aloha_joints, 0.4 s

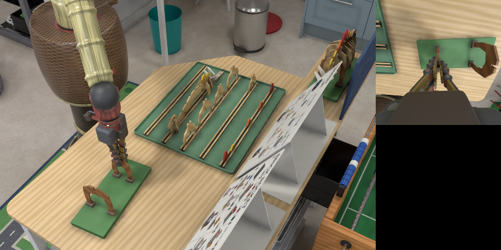R joints 24 37 29 71 0 42 -46, 638 -273 116, -1 1 -100, 36 -93 -1, 5. Torso joints 294. Base. Camera 1472 -710 1171, -53 47 -71, 69 72 -3
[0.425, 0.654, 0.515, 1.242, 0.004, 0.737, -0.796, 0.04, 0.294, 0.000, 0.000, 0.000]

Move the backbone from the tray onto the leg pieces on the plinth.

[0.425, 0.654, 0.516, 1.244, 0.005, 0.734, -0.796, 0.12, 0.294, 0.000, 0.000, 0.000]
